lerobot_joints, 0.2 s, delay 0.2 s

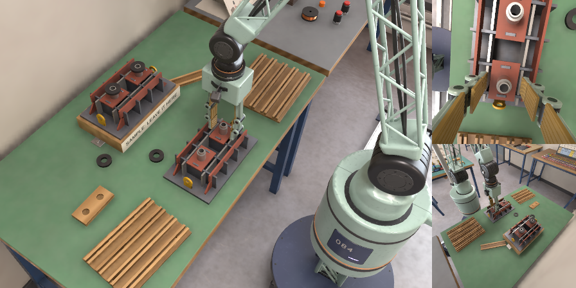R joints 82 17 135 0 28 -81, 104 -493 923, 0 0 -100, -1 -100 0, 66. Torso joints 21. Base. Camera 878 -60 2001, -52 -31 -80, -54 84 3
{"j1.pos": 81.5, "j2.pos": 17.3, "j3.pos": 134.8, "j4.pos": 0.1, "j5.pos": 27.6, "j6.pos": -81.3, "grip.pos": 37, "t1.pos": 20.6, "forward.pos": 0.0, "left.pos": 0.0, "turn_left.pos": 0.0}

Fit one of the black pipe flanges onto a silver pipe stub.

{"j1.pos": 80.4, "j2.pos": 14.7, "j3.pos": 131.2, "j4.pos": 0.1, "j5.pos": 33.8, "j6.pos": -80.2, "grip.pos": 37, "t1.pos": 20.6, "forward.pos": 0.1, "left.pos": -0.1, "turn_left.pos": 0.0}
